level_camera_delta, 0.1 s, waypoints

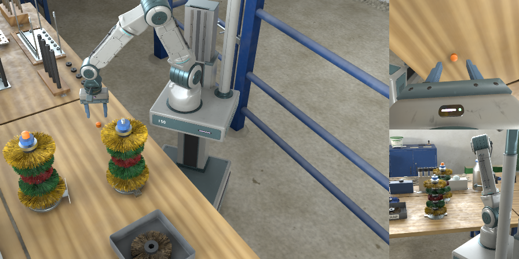R -359 1079 1334, 0 100 0, -99 0 -13, 60. Base. Camera 1944, 3 65 76, 100 -5 0

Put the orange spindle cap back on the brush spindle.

R500537500500500500500 B501500500
